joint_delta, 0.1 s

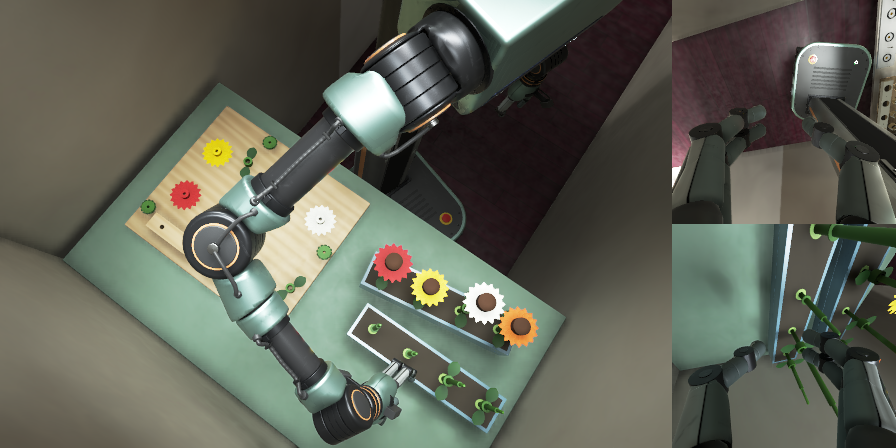R joints -20 69 92 98 -60 -126, 405 -451 182, 21 44 -87, -46 83 31, 41, tips 0 -29 146, 12 28 147, -12 28 146. L joints -59 3 114 0 -55 93, 55 254 -12, 0 3 -100, 1 -100 -3, 39, tips 0 29 145, 12 -28 147, -12 -28 147. Torso joints 908. Base. Camera 274 -512 1168, -20 16 -97, 61 80 1

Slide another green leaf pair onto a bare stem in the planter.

R470491474483562559501t500500500m500500500 L500500500500500500501t500501501i500500500m500500500 B500500500
